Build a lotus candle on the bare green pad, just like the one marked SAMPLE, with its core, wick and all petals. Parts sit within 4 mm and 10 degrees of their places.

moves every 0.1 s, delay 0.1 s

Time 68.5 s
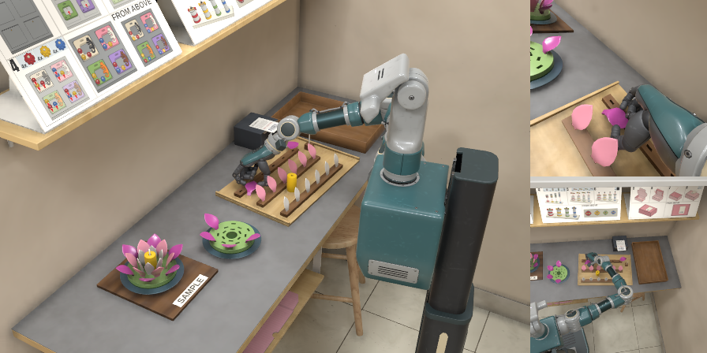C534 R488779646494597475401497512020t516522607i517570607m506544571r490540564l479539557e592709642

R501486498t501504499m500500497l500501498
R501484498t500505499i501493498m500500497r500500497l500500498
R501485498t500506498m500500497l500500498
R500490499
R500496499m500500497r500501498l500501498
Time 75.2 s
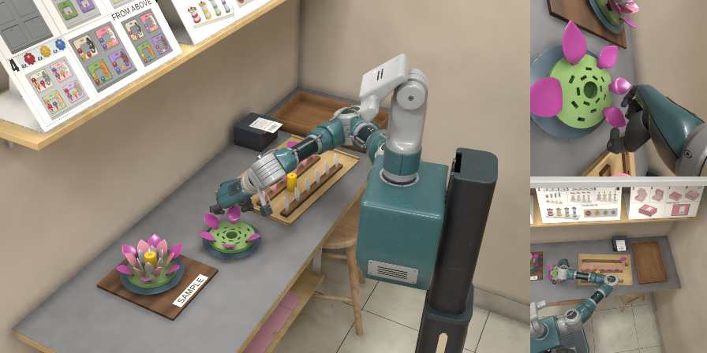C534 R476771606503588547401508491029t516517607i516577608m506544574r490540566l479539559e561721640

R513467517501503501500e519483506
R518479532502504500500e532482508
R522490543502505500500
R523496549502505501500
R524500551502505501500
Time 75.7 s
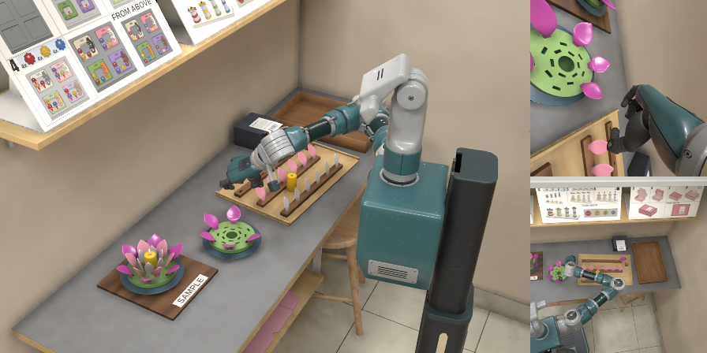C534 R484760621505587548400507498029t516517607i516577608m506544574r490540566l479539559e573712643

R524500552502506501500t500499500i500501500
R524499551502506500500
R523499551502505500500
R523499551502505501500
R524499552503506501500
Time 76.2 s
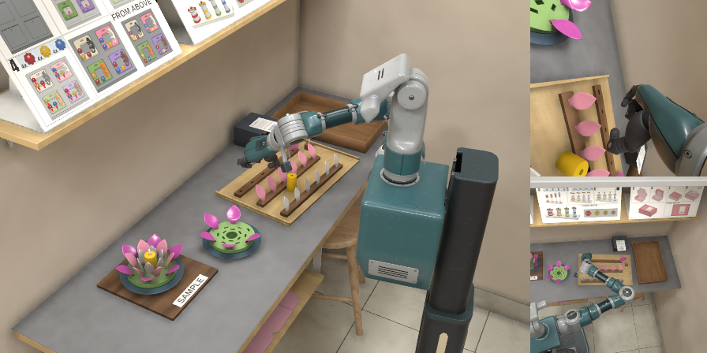C534 R496760648509586550400506507030t516516607i516578608m506544574r490540566l479539559e594705642

R524499551503506501500
R524500551502505500500
R524499551502505500500
R524499551502505500500
R524500551503506501500
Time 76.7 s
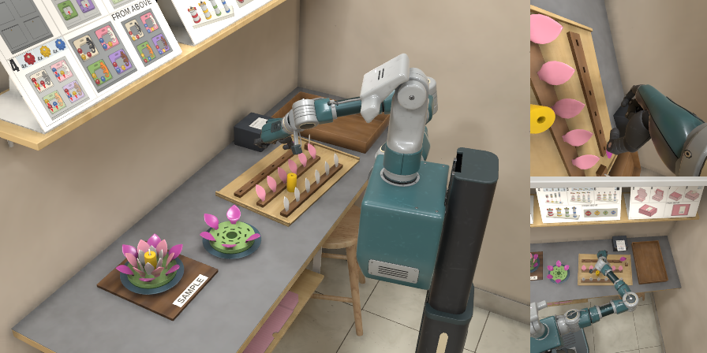C534 R509760675514584552402505517030t516516607i516578608m506544574r490540566l479539559e606699639

R523502550503506501500
R522512547502505500500
R519523543502504500500
R515529533
R511527523501502500500
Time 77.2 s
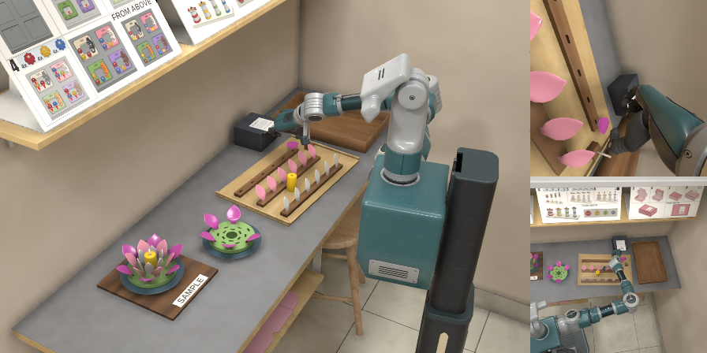C534 R520767700518582554404504526030t516516607i516578608m506544574r490540566l479539559e607697638

R506517511
hold
hold
hold
R501503501
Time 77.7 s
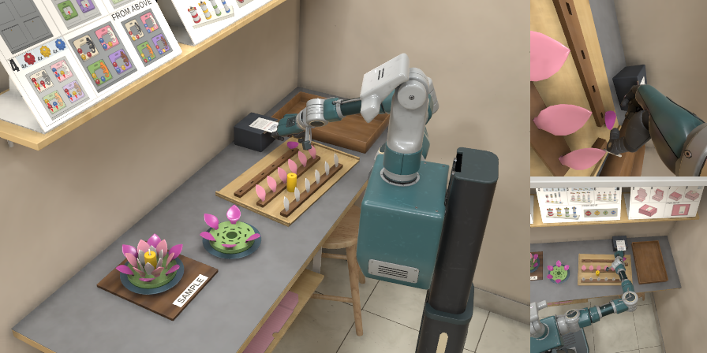C534 R522773705519582554404504527030t516516607i516578608m506544574r490540566l479539559e605699639

R502507504
R503511506
R503511506
R502509505
R502506503
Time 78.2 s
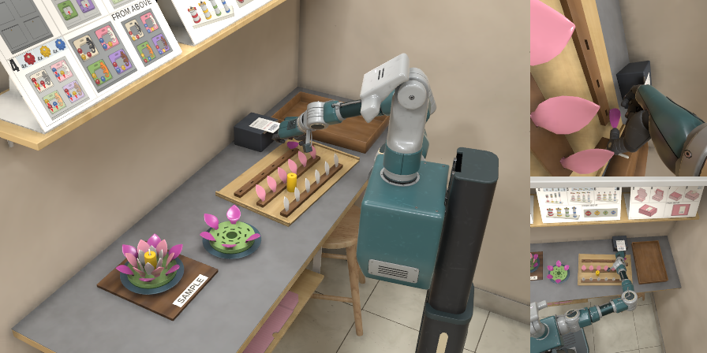C534 R523777708519582554404504527030t516516607i516578608m506544574r490540566l479539559e603700639

R502503501501500501500
hold
hold
Rt500502499i500497500
Rt500505499i500495500
hold
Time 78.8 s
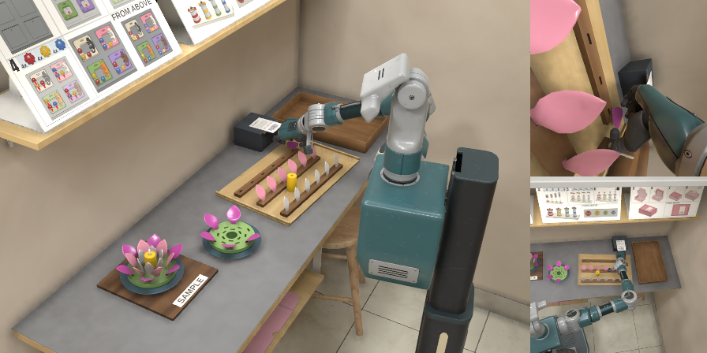C534 R524779709518582554404503527029t516516607i516577608m506544574r490540566l479539559e603701640

Rt501505500i501495500
Ri501495500
Ri501495500
Rt500498500i500499500
Rt499501499i500498498m500500499r500500499l500500499
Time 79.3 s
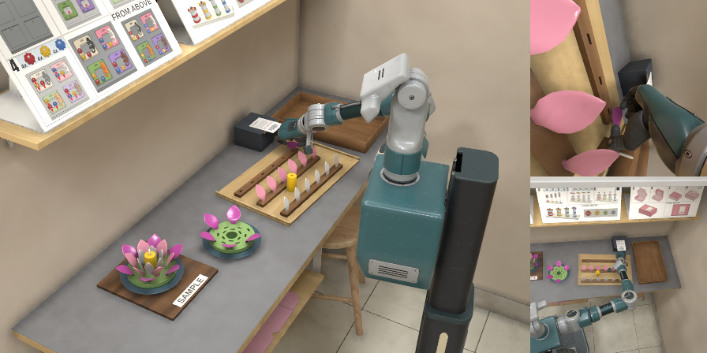C534 R524779709518582554404503527021t517521607i517571608m506544574r490540566l479539559e603701640

Rt499504499i500496498m500500497r500500497l500500497
Rt500505499i501495498
Rt500506498i501493498m500500497r500500497
R500497499m500500497r500500497l501501498
R500493498m500500497l501501498
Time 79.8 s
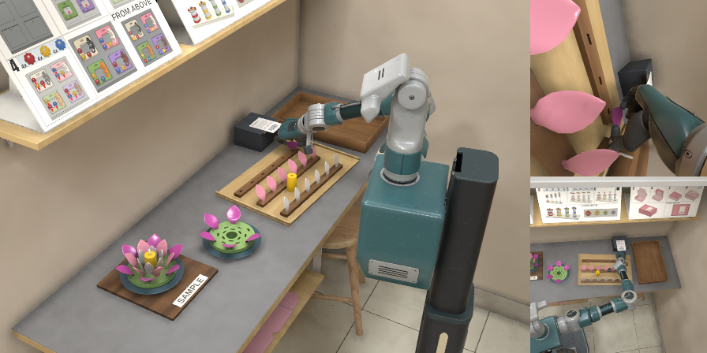C534 R524779709518582554404503527021t517521607i517571607m506544571r490540563l479539556e603701640

R500489495m500500497r500500497l501501498
R500486492t501505499i501494499m500500497r500500497l500500498
R498484490t501504500i501497500m500500497l500500498
R497485489t500498502i499501503m500500507r500500506l500499506
R498491493t500502501i500498502
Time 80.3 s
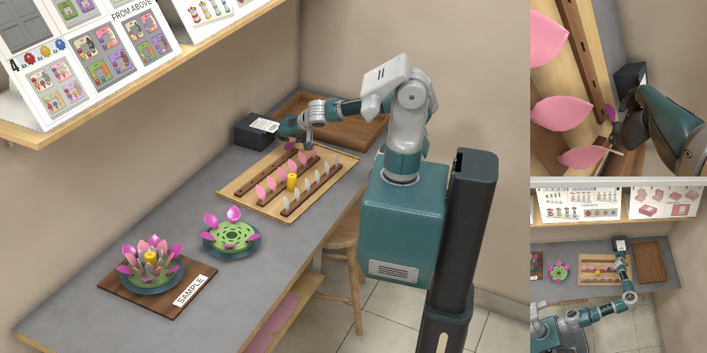C534 R523774706518582554404503527010t517528605i518563606m506544566r490540559l479540553e605699639

Rt500503501i500497501
Ri501495500
Rt500504500i500495500
Rt500504500i500496500
Ri500495500
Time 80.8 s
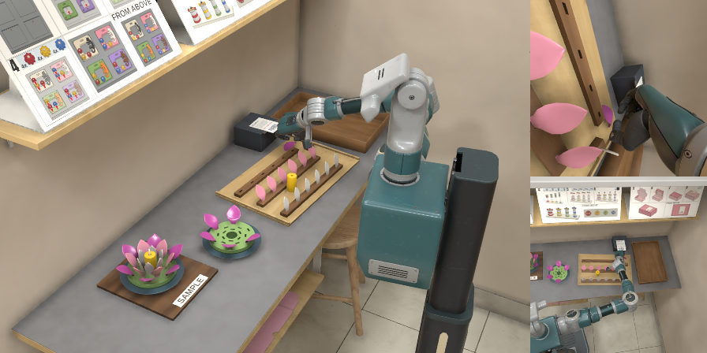C534 R522772705518582554404503527005t517531606i518559608m506544574r490540566l479539560e606699639

Rt500503500i500495500
Rt500503500i500495500
Rt500503500i500496500
Rt500499500i499506500
R501499498500500499500t500492502i498512500
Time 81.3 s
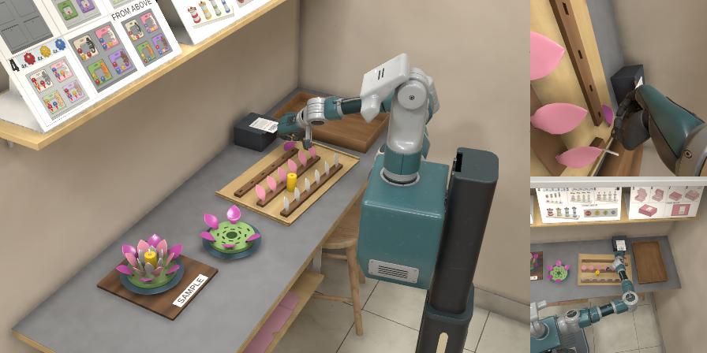C534 R522772705518582554404503527000t517536606i519552608m506544574r490540566l479539560e606699639

R501500497499501498500t500487501i498517500
R500501496498502496500t499484500i498518499
R500502496498503494500t498487500i498514499
R499503495498504493500t498491501
R500504494497504493500t499496500
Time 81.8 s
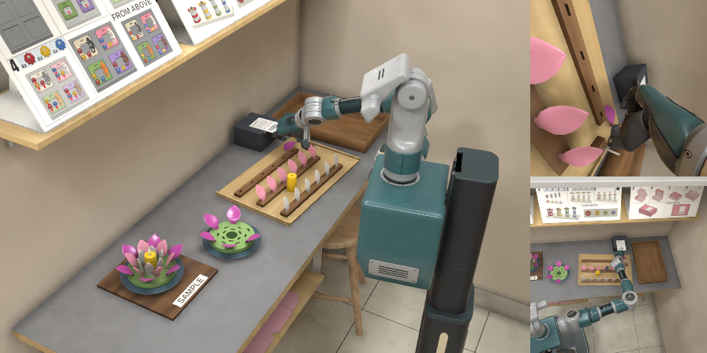C534 R523772704524582552405509530024t516520607i516574607m506544574r490540566l479539560e604700639

R500503494497503493500
R500503494497503493500i500501500
R500503494497503494500
R500503495498503495500
R500506497499502497500
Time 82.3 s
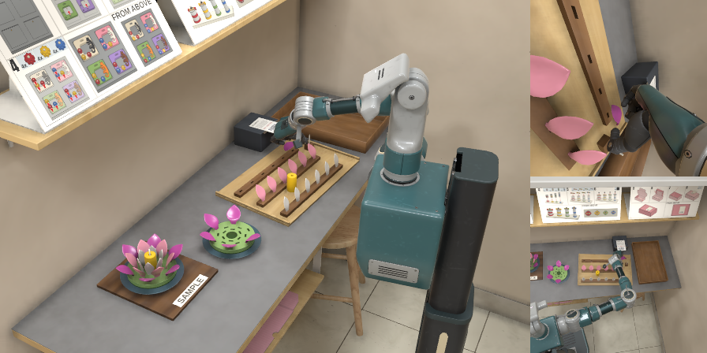C534 R523774702537581546409522534029t516516607i516578607m506544574r490540566l479539560e599703641

R500509498
R501509499
R501507499
R503504502499501499500
R506501505498503498500
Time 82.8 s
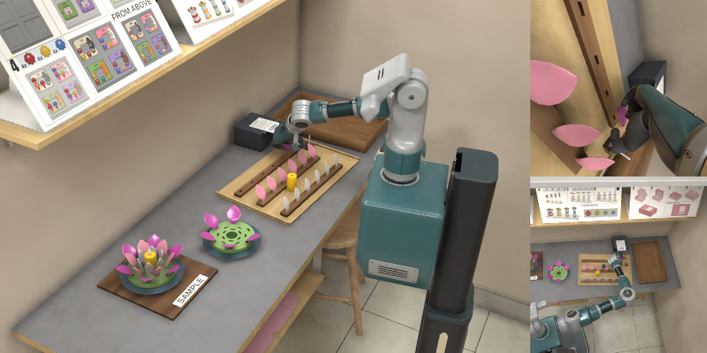C534 R523778701540581544410525536029t516516607i516578607m506544574r490540566l479539560e597705641

R510498508497505498500
R512497509496507497500
R512497507496508497500
R510498504496507497500
R509498502497506497500
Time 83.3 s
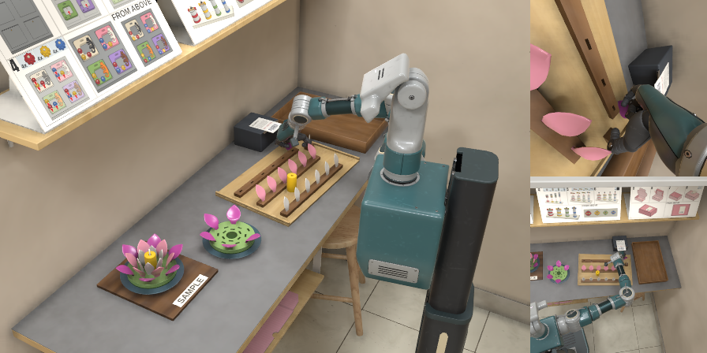C534 R528779705547581535415531542029t515516607i516578607m506544574r490540566l479539560e595706641

R509498501497505498500
R510498500497505498500
R511498498497505498500
R510499496497506497500
R509497495497505498500
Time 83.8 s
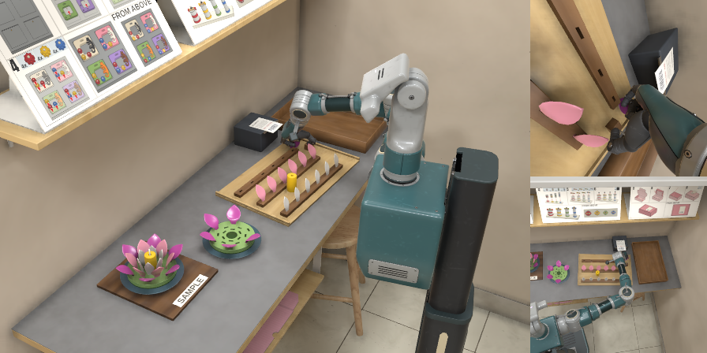C534 R532778705553581525421537548030t515516607i516578607m506544574r490540566l479539560e595706642

R504485497498502500500i500500501
R499468500498498503500
R496460503498494507500
R497463504496490510500
R498476505495488512500
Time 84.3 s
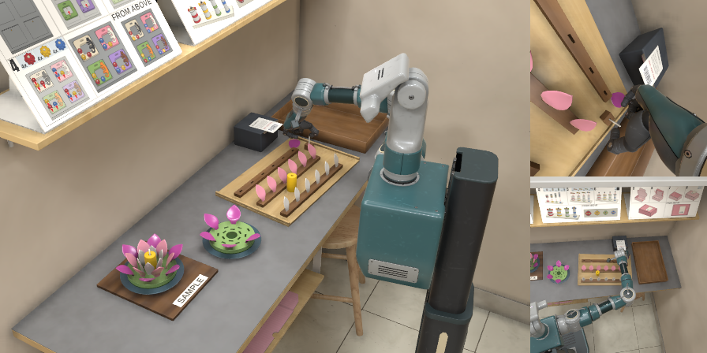C534 R533768705551583522420537547030t516516607i516578608m506544574r490540566l479539560e597703641

R498488506494487513500
R498496506493487513500
R499498507493487512500
R499498506492487512500
R498500506492487512500
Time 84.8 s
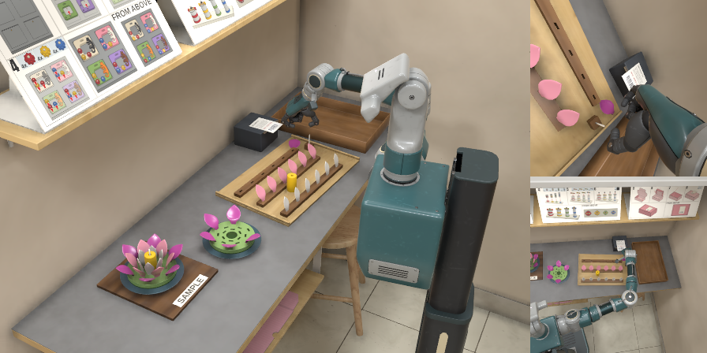C534 R531762709526594520405521523030t515516607i516578608m506544574r490540566l479539560e602700640

R497509506491487511500
R498519506492488510500
R498523505494491508500
R499520503496494505500
R499512499498497503500
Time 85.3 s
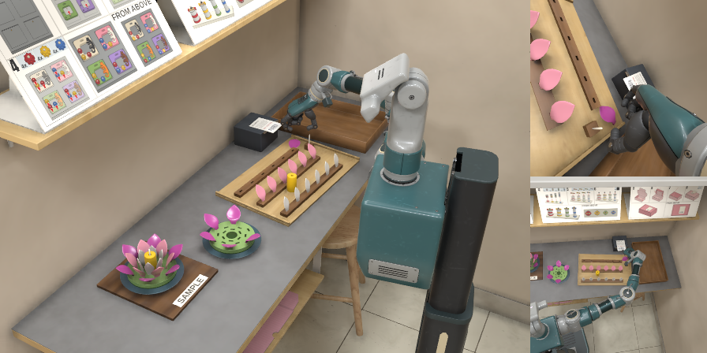C534 R529768712505599510400505501030t515516607i516578608m506544574r490540566l479539560e594705642

R500504498
hold
hold
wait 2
R500499497
hold
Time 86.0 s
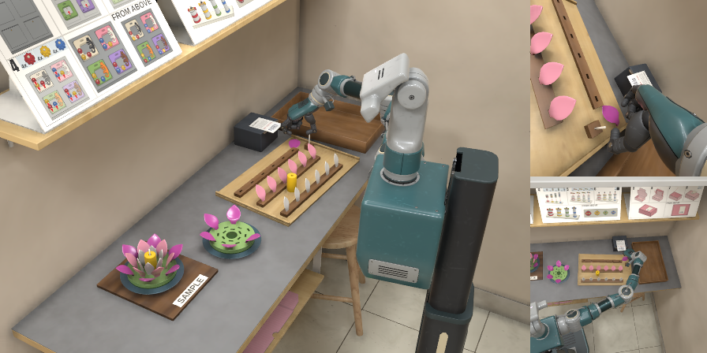C534 R529772713502600508400502498030t515516607i516578608m506544574r490540566l479539560e591708642

hold
hold
R500499498502498499500
R499500498505495497500
R497500498509492496500
R497501497512490495500
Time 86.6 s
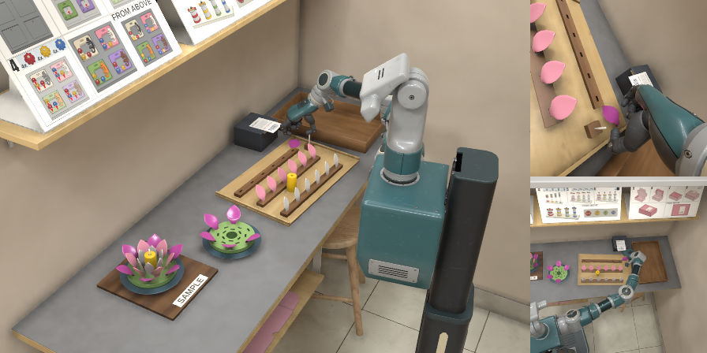C534 R528772712503599511400504495030t515516607i516578608m506544574r490540566l479539560e592707642

R497502497513489495500
R497502497514489495500
R496502498514489496500
R497502498514490496500
R498502497514490497500
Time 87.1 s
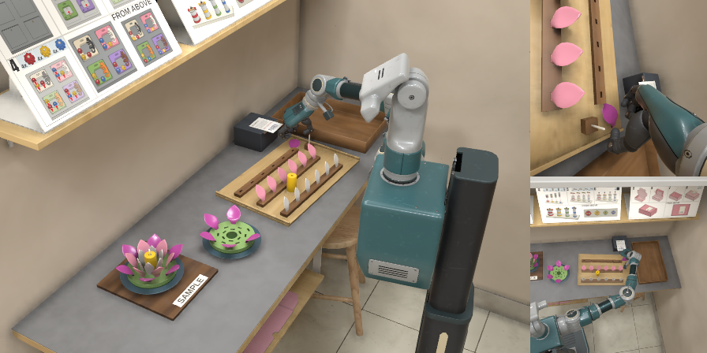C534 R526773713508594534404516479030t515516607i516578608m506544574r490540566l479539560e595706641

R497503497514489497500
R498503498513490498500
R498504498511492499500
R499506498507495500500
R500508499503497500500
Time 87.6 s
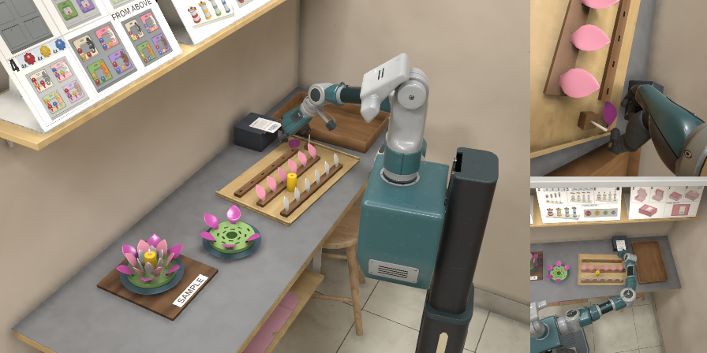C534 R525775713504583556409526467030t515516607i516578608m506544574r490540566l479539560e599703641

R501509499501499500500
R501508499499500500500
R504504499494501499500
R508501499488501497500
R509499500485501496500
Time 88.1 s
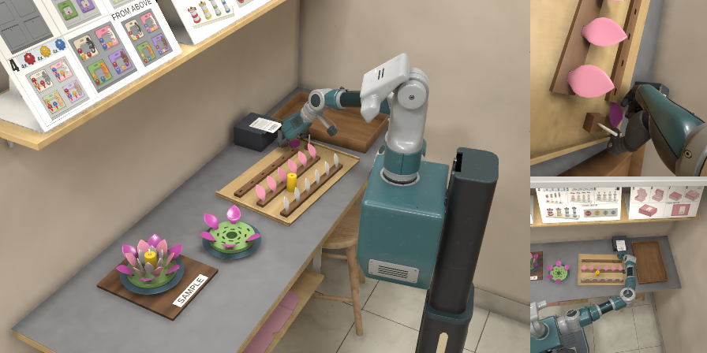C534 R525779714503583556410527465030t515516607i516578608m506544574r490540566l479539560e597705641

R509499500484501496500
R509500499484501496500
R509499499486501497500e469510503
R505493498491501498500
R501486499
